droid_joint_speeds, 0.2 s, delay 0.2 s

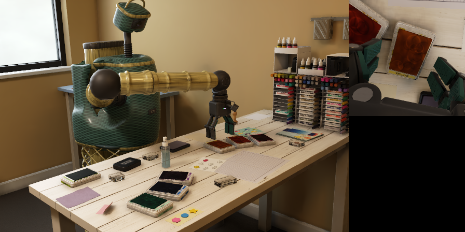R joints 109 42 77 111 -77 -85 84, 684 -116 66, 0 0 -100, -30 -95 0, 92. Torso joints 413. Base. Camera 1505 -1471 542, -60 76 -24, 79 61 -3

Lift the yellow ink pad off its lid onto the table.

[0.00, 0.00, 0.00, 0.00, 0.00, 0.00, 0.00, 0.18, 0.000, 0.000, 0.000, 0.00]
